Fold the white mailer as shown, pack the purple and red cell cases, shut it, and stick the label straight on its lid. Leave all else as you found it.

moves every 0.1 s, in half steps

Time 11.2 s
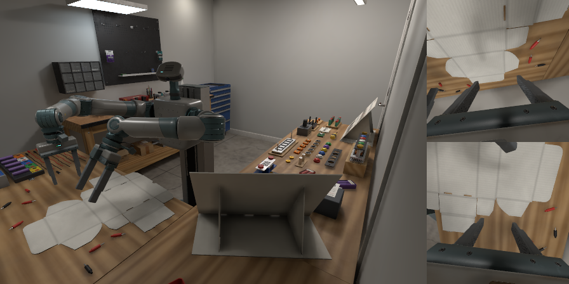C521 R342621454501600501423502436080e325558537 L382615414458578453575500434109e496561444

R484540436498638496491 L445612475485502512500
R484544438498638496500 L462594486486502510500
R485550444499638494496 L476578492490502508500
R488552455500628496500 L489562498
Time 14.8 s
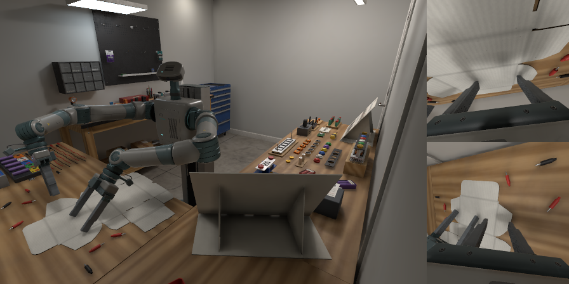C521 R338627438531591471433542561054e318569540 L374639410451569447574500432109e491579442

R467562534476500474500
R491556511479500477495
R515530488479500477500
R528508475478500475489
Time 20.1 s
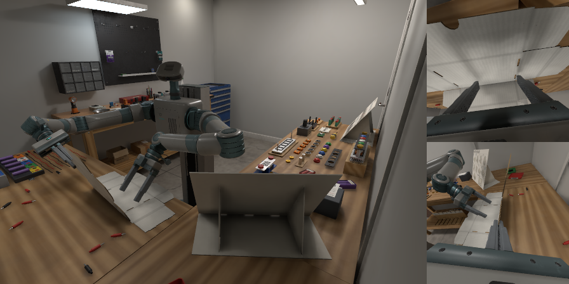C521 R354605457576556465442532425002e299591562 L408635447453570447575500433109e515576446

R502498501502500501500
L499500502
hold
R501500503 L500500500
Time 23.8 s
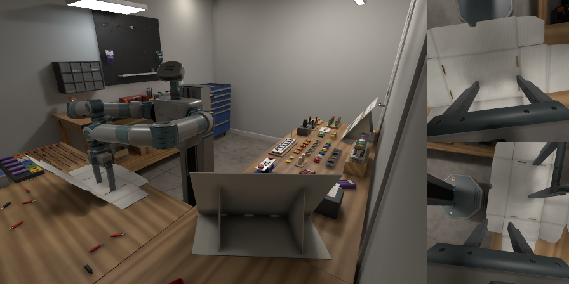C521 R357625522507599492439498421058e288574584 L371641474500600499581500441108e451569449

R566592511505494534500e547504390
R538582500503496518500
R517560496
hold
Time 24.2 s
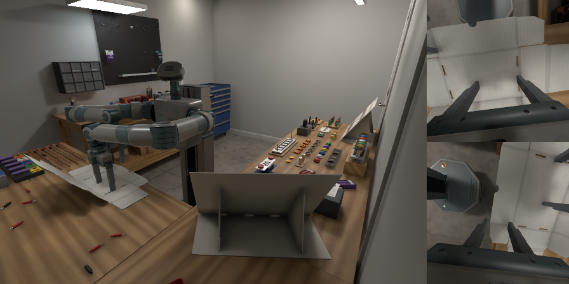C521 R364637523495600494441492420058e294576570 L371641474500600500581500441108e451569449

R501514498
hold
hold
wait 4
R499500497
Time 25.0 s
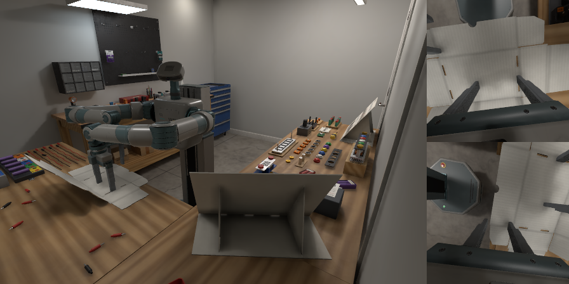C521 R364638523496600494441493419058e294577570 L371641474500600499581500441108e451569449

hold
hold
hold
R500502500
R502510497500502500500
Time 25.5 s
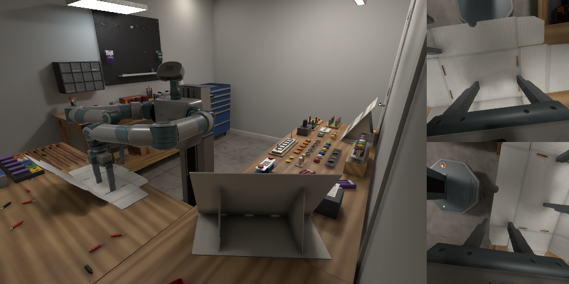C521 R364639522496600494441493419058e294577570 L371641474500600499581500441108e451569449

R504520493501504498500
R500520488
R495512485
R489504484
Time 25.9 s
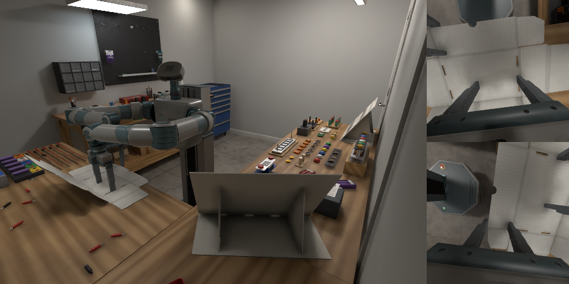C521 R364641520496600495440493420058e295579569 L371641474500600500581500441108e451569449

R490500486
R490492489
R490484489
R491472488
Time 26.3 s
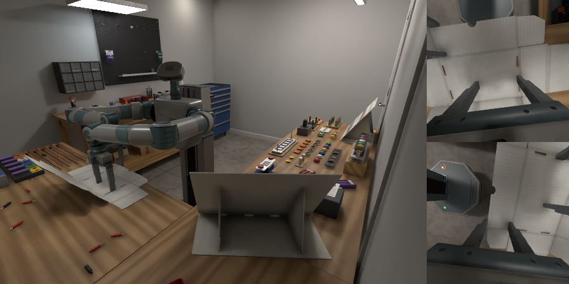C521 R363640520497600496440495420059e295579569 L370641474499600499581500442109e451569449

R491464485
R488456481495502504500 L505534503501502498500
R486452477492502505500
R484450473490502508500
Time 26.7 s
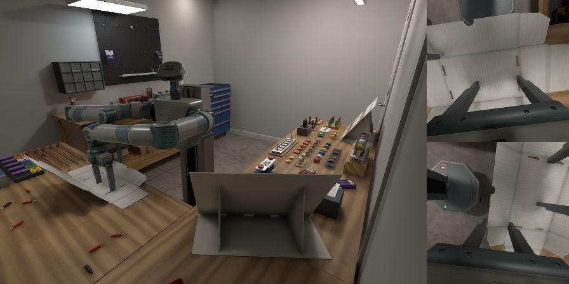C521 R362634519496600495440494420060e295575569 L370641474500600499582500442109e451569449

R485454474489502507500
R501470498489502507500
R521492523489502507500
R531526541
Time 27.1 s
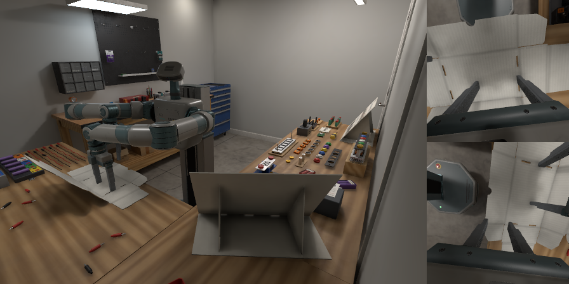C521 R363630519492599490440488421058e295571569 L370641474500600500582500442109e451569449

R529548537
R513558517497500501500
R496548495496500502500e498532499
R483520478492500505500e498510503
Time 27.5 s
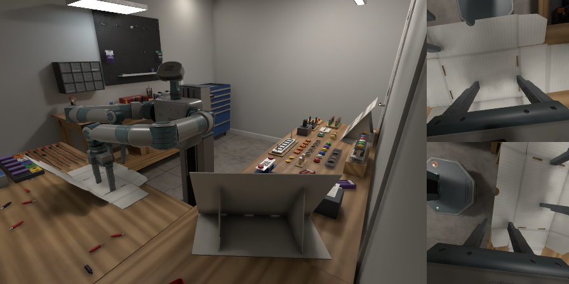C521 R365638521491599488440485421058e295576567 L370641474500600500582500442109e451569449

R473488467488500509500e499484506
R465452454479500515500
R456428442469500523500
R446424428459500531500
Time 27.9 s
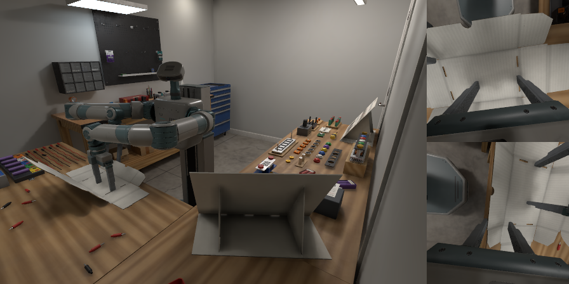C521 R360631515483596477442472423059e296571568 L370641474500600500582500443109e451569449

R445438426456502534489
R450464433453502537500
R456484442454502535490
R461508450465500526500
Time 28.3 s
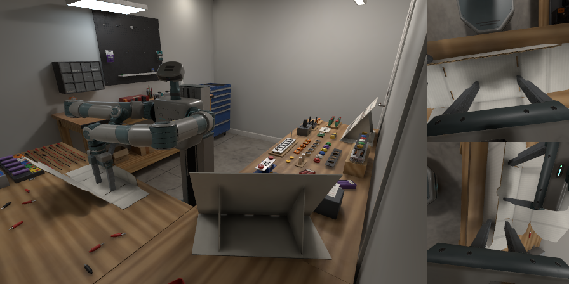C521 R352625505466583456450445434039e297567567 L370641474500600500582500443109e451569449

R465522454
R472522466491500506500
R484512483499500502500
R509482512511500493500
